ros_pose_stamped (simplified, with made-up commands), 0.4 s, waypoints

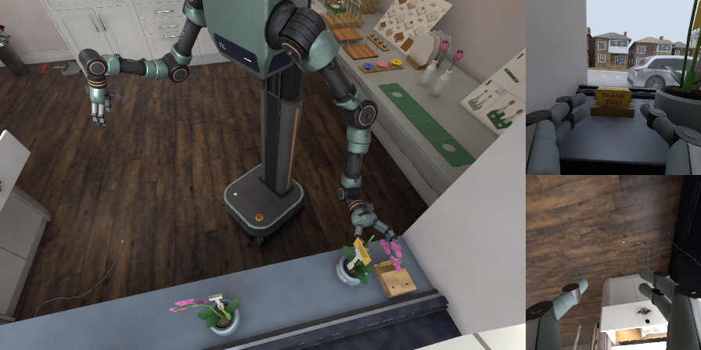R 550 -389 191, 24 -19 -95, 63 77 1, 72, tips 0 -45 146, 12 44 146, -12 44 147. L 115 708 38, 48 87 4, 87 -48 0, 75, tips 0 47 146, 12 -45 146, -12 -45 147. Base. Camera 629 691 844, -42 -47 -78, -74 67 -1
right_pose: {position: {x: 0.5500, y: -0.3886, z: 0.1913}, orientation: {x: 0.333, y: 0.930, z: -0.048, w: 0.145}}
right_gripper: {position: 0.0716}
right_thumb: {thumb_x: 0.0000, thumb_y: -0.0449, thumb_z: 0.1456}
right_index: {index_x: 0.0115, index_y: 0.0439, index_z: 0.1465}
right_middle: {middle_x: -0.0115, middle_y: 0.0437, middle_z: 0.1467}
left_pose: {position: {x: 0.1150, y: 0.7077, z: 0.0384}, orientation: {x: -0.597, y: -0.353, z: -0.621, w: 0.365}}
left_gripper: {position: 0.0752}
left_thumb: {thumb_x: 0.0000, thumb_y: 0.0468, thumb_z: 0.1458}
left_index: {index_x: 0.0115, index_y: -0.0454, index_z: 0.1465}
left_middle: {middle_x: -0.0115, middle_y: -0.0455, middle_z: 0.1467}
base: {forward: 0.0000, left: 0.0000, turn_left: 0.000}

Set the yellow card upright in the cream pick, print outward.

right_pose: {position: {x: 0.5501, y: -0.3885, z: 0.1913}, orientation: {x: 0.333, y: 0.931, z: -0.048, w: 0.144}}
right_gripper: {position: 0.0718}
right_thumb: {thumb_x: 0.0000, thumb_y: -0.0455, thumb_z: 0.1456}
right_index: {index_x: 0.0115, index_y: 0.0441, index_z: 0.1464}
right_middle: {middle_x: -0.0115, middle_y: 0.0440, middle_z: 0.1467}
left_pose: {position: {x: 0.1371, y: 0.7481, z: 0.0386}, orientation: {x: -0.586, y: -0.344, z: -0.632, w: 0.372}}
left_gripper: {position: 0.0754}
left_thumb: {thumb_x: 0.0000, thumb_y: 0.0471, thumb_z: 0.1460}
left_index: {index_x: 0.0115, index_y: -0.0461, index_z: 0.1465}
left_middle: {middle_x: -0.0115, middle_y: -0.0458, middle_z: 0.1467}
base: {forward: 0.0001, left: -0.0001, turn_left: 0.000}
